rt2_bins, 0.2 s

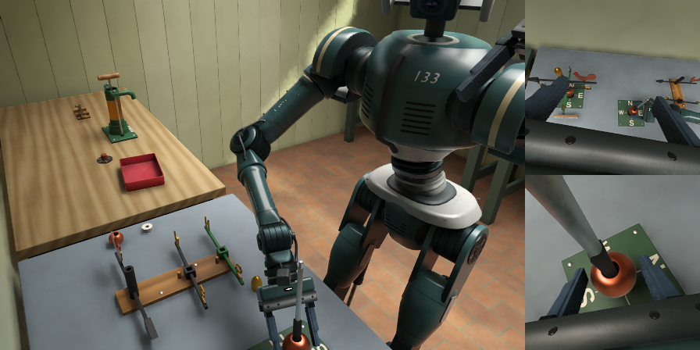R 463 107 68, 24 66 -71, 94 -34 0, 68. L 363 316 603, 76 -16 -63, -23 -97 -4, 110. Base. Camera 830 498 761, -51 -70 -50, -81 59 0

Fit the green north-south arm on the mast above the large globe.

0 128 128 128 128 128 128 89 128 128 128 128 128 128 0 128 128 128
